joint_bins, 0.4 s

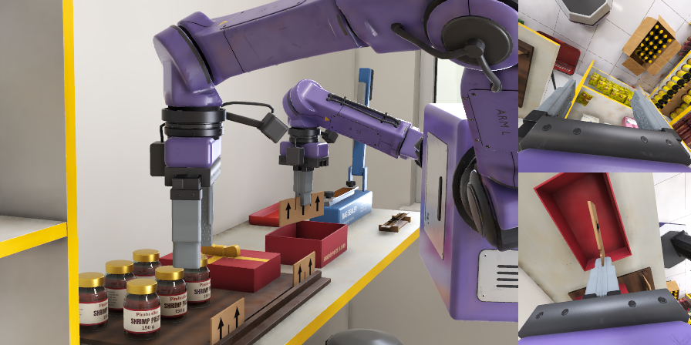R joints 130 110 71 94 -46 -141 -21, 318 -638 978, 0 1 -100, -87 50 1, 2. L joints 164 46 29 115 -21 -94 67, 426 252 1076, 0 0 -100, 0 100 0, 94. Torso joints 721. Base. Camera 294 1179 1290, 6 -99 -14, -100 -7 1

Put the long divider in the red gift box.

137 124 115 100 107 147 96 0 128 128 128 128 128 128 128 255 128 128 128 128
